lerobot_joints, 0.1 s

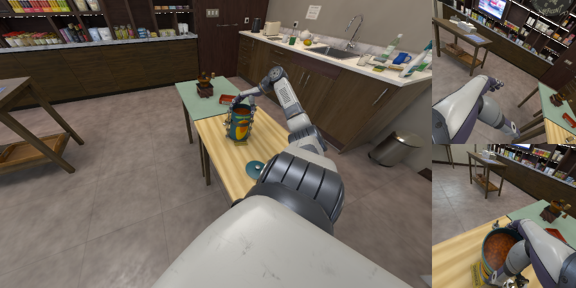R joints -4 64 44 69 90 -92 -28, 400 -654 176, 2 37 -93, 100 5 4, 96, tips 14 -14 121, 21 106 123, 4 105 126, -12 103 122, -28 102 104. L joints 59 20 -12 105 56 -88 72, 607 93 426, 10 -86 -50, -99 -14 4, 96, tips 15 12 123, 21 -106 124, 4 -106 125, -13 -107 122, -28 -104 102. Torso joints 680. Base. Head -52 45. Camera 101 -64 593, 44 -55 -71, -78 -62 0
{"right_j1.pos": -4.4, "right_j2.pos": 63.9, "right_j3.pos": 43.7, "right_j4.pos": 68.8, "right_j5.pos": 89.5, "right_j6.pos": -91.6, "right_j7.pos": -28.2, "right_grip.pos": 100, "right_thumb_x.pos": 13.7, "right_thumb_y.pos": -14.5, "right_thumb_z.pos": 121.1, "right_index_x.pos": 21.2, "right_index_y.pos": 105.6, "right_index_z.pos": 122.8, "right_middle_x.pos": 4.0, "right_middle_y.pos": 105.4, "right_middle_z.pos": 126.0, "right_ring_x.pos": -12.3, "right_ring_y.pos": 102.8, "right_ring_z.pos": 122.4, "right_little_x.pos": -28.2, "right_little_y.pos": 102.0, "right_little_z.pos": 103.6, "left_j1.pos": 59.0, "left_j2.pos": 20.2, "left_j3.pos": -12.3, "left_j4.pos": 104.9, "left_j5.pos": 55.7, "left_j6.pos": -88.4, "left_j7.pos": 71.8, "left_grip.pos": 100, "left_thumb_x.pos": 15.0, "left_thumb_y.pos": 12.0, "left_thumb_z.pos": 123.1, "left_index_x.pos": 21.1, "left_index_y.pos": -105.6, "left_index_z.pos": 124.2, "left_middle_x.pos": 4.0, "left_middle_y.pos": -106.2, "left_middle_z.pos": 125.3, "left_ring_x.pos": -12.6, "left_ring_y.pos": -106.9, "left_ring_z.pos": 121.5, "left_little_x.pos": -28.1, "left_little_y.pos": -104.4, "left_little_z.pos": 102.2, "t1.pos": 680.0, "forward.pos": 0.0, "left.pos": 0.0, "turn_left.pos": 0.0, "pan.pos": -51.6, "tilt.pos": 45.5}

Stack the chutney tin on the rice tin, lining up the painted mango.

{"right_j1.pos": -4.7, "right_j2.pos": 62.3, "right_j3.pos": 43.2, "right_j4.pos": 68.4, "right_j5.pos": 88.8, "right_j6.pos": -90.4, "right_j7.pos": -29.6, "right_grip.pos": 94, "right_thumb_x.pos": 14.7, "right_thumb_y.pos": 0.5, "right_thumb_z.pos": 124.1, "right_index_x.pos": 21.1, "right_index_y.pos": 96.6, "right_index_z.pos": 125.1, "right_middle_x.pos": 4.1, "right_middle_y.pos": 94.7, "right_middle_z.pos": 127.2, "right_ring_x.pos": -12.2, "right_ring_y.pos": 97.9, "right_ring_z.pos": 123.4, "right_little_x.pos": -28.3, "right_little_y.pos": 102.0, "right_little_z.pos": 103.5, "left_j1.pos": 59.0, "left_j2.pos": 20.2, "left_j3.pos": -12.2, "left_j4.pos": 105.0, "left_j5.pos": 55.7, "left_j6.pos": -88.5, "left_j7.pos": 71.8, "left_grip.pos": 100, "left_thumb_x.pos": 15.0, "left_thumb_y.pos": 12.0, "left_thumb_z.pos": 123.1, "left_index_x.pos": 21.1, "left_index_y.pos": -105.6, "left_index_z.pos": 124.2, "left_middle_x.pos": 4.0, "left_middle_y.pos": -106.2, "left_middle_z.pos": 125.3, "left_ring_x.pos": -12.6, "left_ring_y.pos": -106.9, "left_ring_z.pos": 121.5, "left_little_x.pos": -28.1, "left_little_y.pos": -104.4, "left_little_z.pos": 102.2, "t1.pos": 680.1, "forward.pos": 0.0, "left.pos": 0.1, "turn_left.pos": 0.0, "pan.pos": -51.6, "tilt.pos": 45.5}
